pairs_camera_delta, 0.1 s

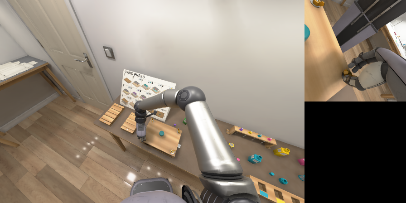R -53 217 630, 0 66 75, 0 75 -66, 16, tips 13 25 104, 20 54 105, 5 54 105, -8 34 55. Base. Head -5 49. Camera 1492, 0 -66 -75

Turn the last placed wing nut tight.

position x=-1 y=+4 z=+3 rotation rx=-0.1 ry=+16.5 rz=+18.8 grip=+1 thumb thumb_x=+0 thumb_y=+0 thumb_z=+0 index index_x=+0 index_y=+0 index_z=+0 middle middle_x=+0 middle_y=+0 middle_z=+0 ring ring_x=+0 ring_y=+0 ring_z=+0
